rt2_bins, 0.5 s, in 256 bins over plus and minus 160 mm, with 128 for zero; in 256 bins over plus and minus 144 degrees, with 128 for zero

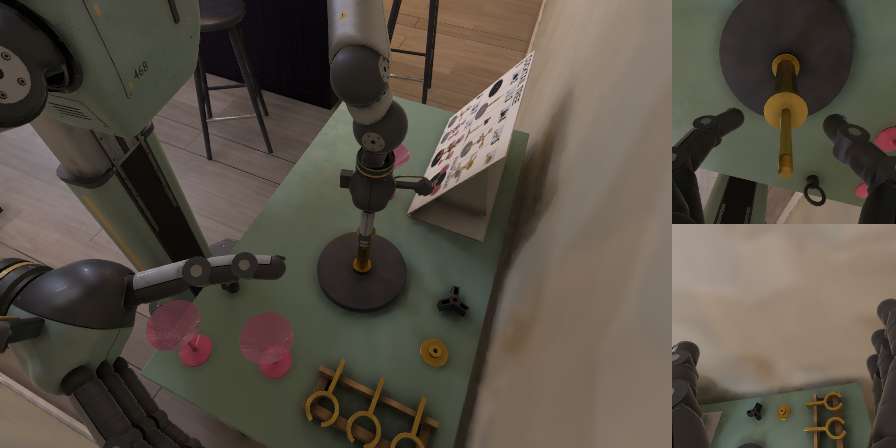R 489 -435 480, 98 7 -17, 0 -93 -38, 126, tips 0 -75 145, 23 74 147, 0 74 147, -23 74 147. L 518 -61 182, -1 1 -100, 13 -99 -1, 59, tips 0 39 145, 23 -102 129, 0 -38 147, -23 -98 133. Base. Camera 582 -491 761, -17 57 -80, 96 29 1

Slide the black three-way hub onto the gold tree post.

0 128 128 128 128 128 128 0 128 128 128 128 128 128 128 128 128 128 128 128 133 130 180 127 119 129 130 128 128 128 128 128 128 128 128 128 128 128 128 128 128 128
